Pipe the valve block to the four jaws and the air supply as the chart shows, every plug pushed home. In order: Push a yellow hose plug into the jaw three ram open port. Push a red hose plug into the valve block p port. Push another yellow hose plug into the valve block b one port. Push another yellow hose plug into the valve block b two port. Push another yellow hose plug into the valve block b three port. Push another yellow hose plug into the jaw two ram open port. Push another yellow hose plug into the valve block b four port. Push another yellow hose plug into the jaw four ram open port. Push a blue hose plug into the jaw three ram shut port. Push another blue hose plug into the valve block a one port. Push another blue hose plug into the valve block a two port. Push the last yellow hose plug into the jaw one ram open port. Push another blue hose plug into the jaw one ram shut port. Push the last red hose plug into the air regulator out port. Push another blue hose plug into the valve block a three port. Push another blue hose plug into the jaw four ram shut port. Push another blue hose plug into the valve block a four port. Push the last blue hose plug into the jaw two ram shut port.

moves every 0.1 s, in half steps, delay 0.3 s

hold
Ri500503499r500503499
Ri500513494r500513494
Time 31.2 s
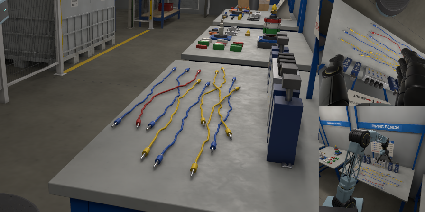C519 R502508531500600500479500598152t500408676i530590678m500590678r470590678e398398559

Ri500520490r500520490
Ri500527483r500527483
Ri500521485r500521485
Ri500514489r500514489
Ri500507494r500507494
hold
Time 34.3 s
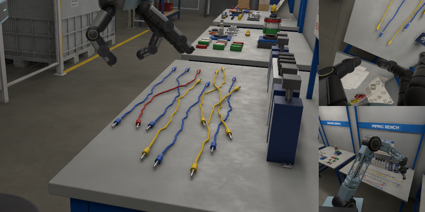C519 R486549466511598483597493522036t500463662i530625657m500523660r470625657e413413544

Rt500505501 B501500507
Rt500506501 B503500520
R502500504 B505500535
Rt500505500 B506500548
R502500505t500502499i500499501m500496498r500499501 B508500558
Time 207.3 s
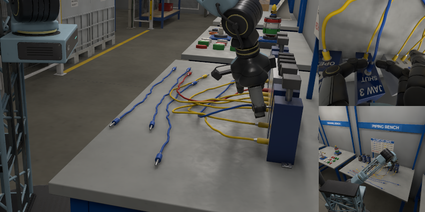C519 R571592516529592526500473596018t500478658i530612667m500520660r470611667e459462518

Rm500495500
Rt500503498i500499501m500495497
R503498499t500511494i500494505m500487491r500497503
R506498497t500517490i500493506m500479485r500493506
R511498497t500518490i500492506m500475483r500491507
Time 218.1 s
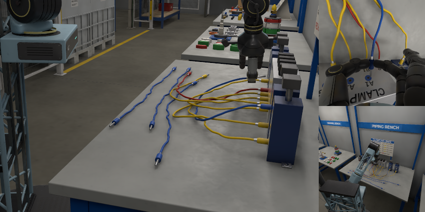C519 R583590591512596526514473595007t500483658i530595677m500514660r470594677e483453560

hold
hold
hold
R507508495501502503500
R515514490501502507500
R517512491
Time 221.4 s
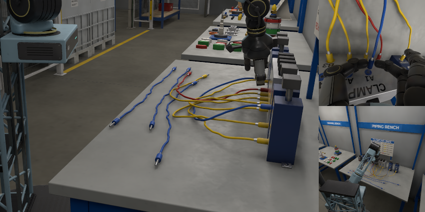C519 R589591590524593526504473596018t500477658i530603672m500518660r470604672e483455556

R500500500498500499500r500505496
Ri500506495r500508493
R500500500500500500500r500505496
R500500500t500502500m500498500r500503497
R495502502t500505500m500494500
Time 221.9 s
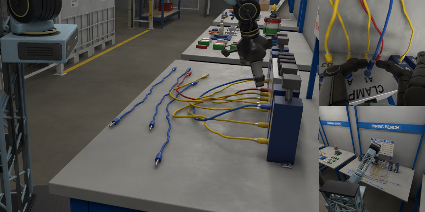C519 R588592590529592525500474596018t500478658i530623658m500520660r470622660e481453555

R491502504
R492502502t500504500m500494500
Rt500500499m500499499
Rt500505496i500497503m500490493r500501499
Rt500511493i500494505m500480487r500498502
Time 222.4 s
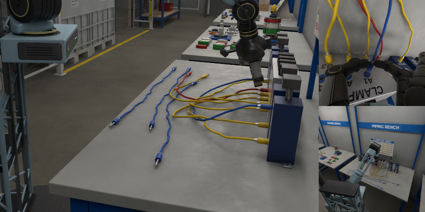C519 R587592590529592526500473596010t500482658i530624657m500515661r470621660e481453555

R503496499t500516490i500493506m500475483r500494505
R504494498t500516491i500492506m500475484r500492506
R504496498t500516491i500492506r500492506
R505498498t500516491i500492506r500494505
R511498497i500492505m500475484r500494504
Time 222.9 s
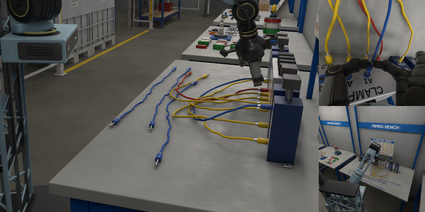C519 R587592590529592526500473596005t500483657i530617663m500512658r470616665e481453555

R514498496t500516490i500492505r500496503
R516498495i500492505
R516498495i500492505
R519498495i500493504
R516500495
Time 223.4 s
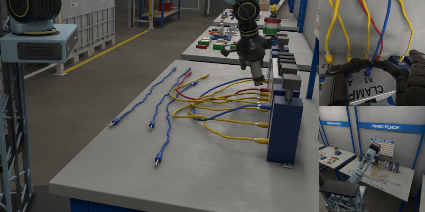C519 R588592590529592526500473596005t500484657i530605671m500512659r470606672e481454555

R521500496
R526500494
R529500493
R534498492
R537500491
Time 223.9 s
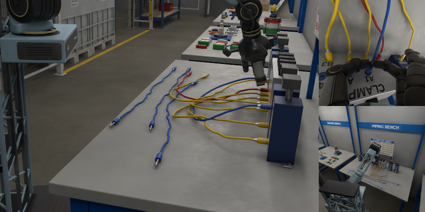C519 R589592589529592526500473596005t500484657i530598675m500512659r470607671e482455555

R537500491
R523500497
hold
R518500496
R515500497
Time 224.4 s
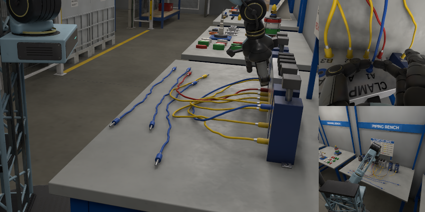C519 R592591588529592526500473596005t500484657i530598675m500513658r470607671e484456555

R514500499
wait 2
R505500498t500514492i500501499m500476486r500502498
R499500497t500507496i500512493m500488494r500509494
R498502499t500498500i500521487m500502500r500510492
R498500499t500494501i500522485m500507501r500518485
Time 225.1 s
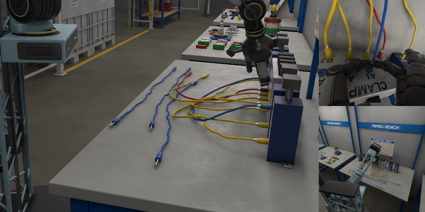C519 R592591588529592526500473596005t500484657i530598675m500513658r470607671e483456555

R489486496502502501500t500494501i500513490m500508501r500515488
R472470489500504500500t500494501i500507494m500508502r500513489
R444458477497510501500t500498501i500505496m500503501r500507494
R420458471496520502500m500500501
R399468459497532505500t500501500m500499500r500502498
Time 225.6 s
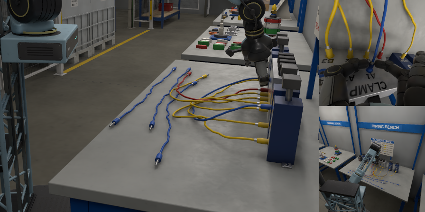C519 R590590588529592526501473596017t500479658i530620661m500519660r470620661e480452554

R386480445495542504500r500501499
R385490435494546506500
R388496430493546508500r500502498
R391500424495546509500
R390502422495546509500
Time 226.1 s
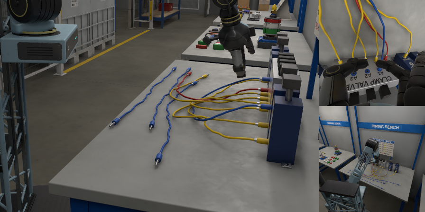C519 R566582576533593514528476593019t500478658i530623659m500521661r470623658e461433563

R390502422495546509500
R392502423497546510500
R393502421497548510500
R394502419496548511500
R393502421498546512500
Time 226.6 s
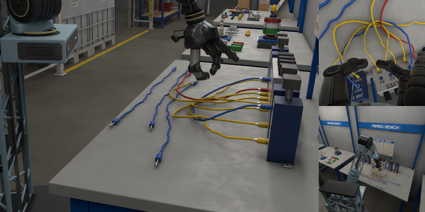C519 R536582555530595497565482574019t500478658i530623659m500521660r470623659e447422573

R395508422499546511500
R403532427499548511500
R418558438499546511500
R451582461500536509500
R479590481501526507500
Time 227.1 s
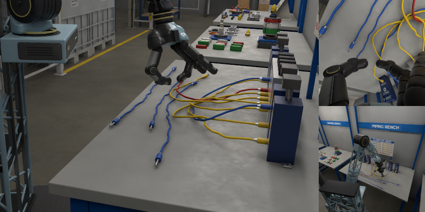C519 R508583534519597486591488539019t500478658i530623659m500521660r470623659e443419577

R494578494500516504500
R500554500
R499526502
hold
hold
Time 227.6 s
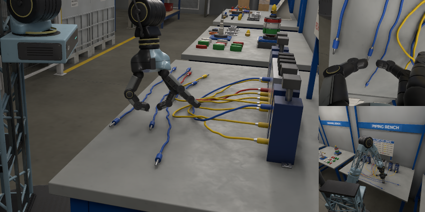C519 R499603527509598483599494514019t500478658i530623659m500521660r470623659e460430571

hold
R499512506499498502500
R498522512497496501500
R499528511
R499524502
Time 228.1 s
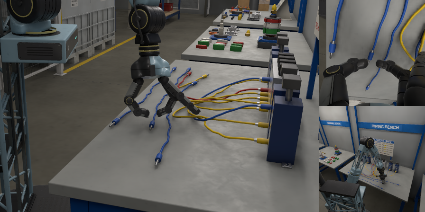C519 R499605527509598482599494514019t500478658i530623659m500521660r470623659e462431572

R499520497
R501516498
R499512502
R499508502
hold
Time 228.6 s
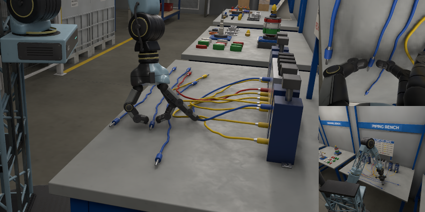C519 R498611529509598482599494516019t500478658i530623659m500521660r470623659e467435570

hold
R502502501t500502501m500496500r500502498
R502504501t500504501m500494500
hold
Rt500503501m500494500
Rt500499500i500501499m500497498r500502498
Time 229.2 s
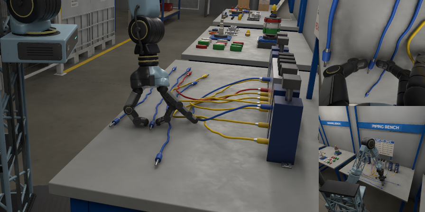C519 R498612529509598482599494516016t500479657i530623659m500519660r470623659e468436570

Rt500503498i500498501m500491495r500499501
Rt500506496i500495504m500487492r500495504
R500500500t500507496i500492506m500487492r500492506
R500492500t500508496i500493505m500486493r500491507
R500480500i500493505r500492506
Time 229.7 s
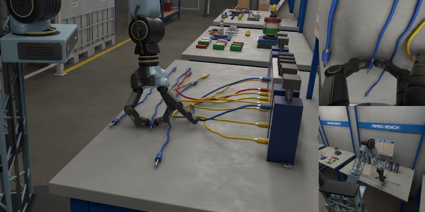C519 R498613529509598482599494516009t500481657i530620661m500514659r470621660e468436570

R500466500t500509496i500496503r500492505
R500458500t500508497m500489495r500495503
R500462500t500505498i500501499m500493497r500495503
R498472499t500504499m500494498r500494504
R500484500r500494503
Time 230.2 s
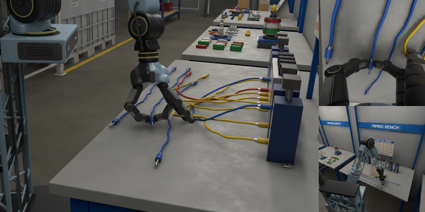C519 R498607529509598482598494516007t500482657i530607671m500512659r470608670e463431573

R500494500r500497501
Rr500499500
Rr500497501
R500496500t500505497i500506496m500492495r500496502
R500474500500494500500t500508496m500487493
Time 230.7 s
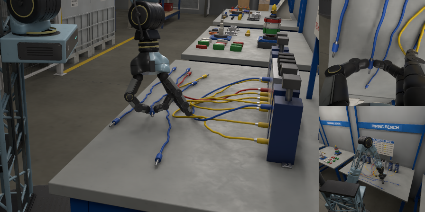C519 R498602529509598482599494516008t500482658i530603674m500513660r470601674e460429574

R502448501501486498500m500487492r500497501
R511426504503470495500t500510495m500485492e420456503
R526416510504456493500t500512493m500481489e412456501
R553436523504450493500t500514492i500504497m500479487r500499500e434474483
R578464533504448493500t500516491m500476485e468494463
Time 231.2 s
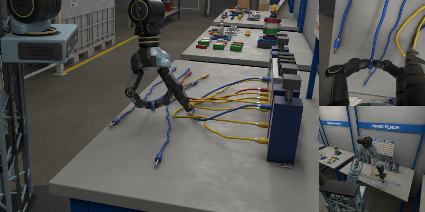C519 R499595529511598483597493523007t500482658i530604673m500512660r470596676e450423575

R596488538507446492500t500517489m500474482e494512446
R605496541509442492500t500518489i500505497m500473481e508522433
R610500546509438492500e519532421
R614500546511438493500e527540416
R615502549513438494500
